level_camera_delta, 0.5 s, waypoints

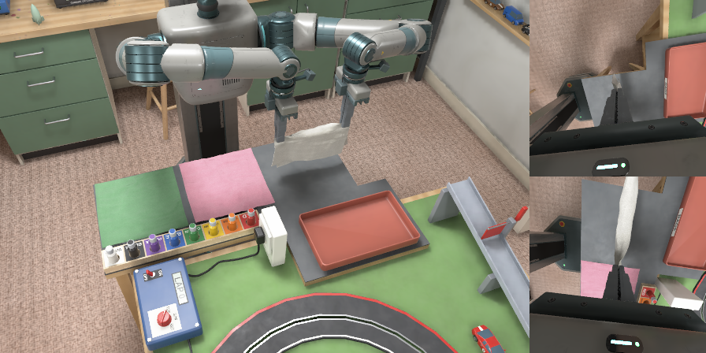R 57 953 1006, 0 100 0, 33 0 -95, 2. L 258 953 1074, -1 100 1, 33 1 -94, 2. Camera 1130, 1 75 66, 100 -1 0

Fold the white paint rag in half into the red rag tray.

R522497464495500498498 L522497464495501499499
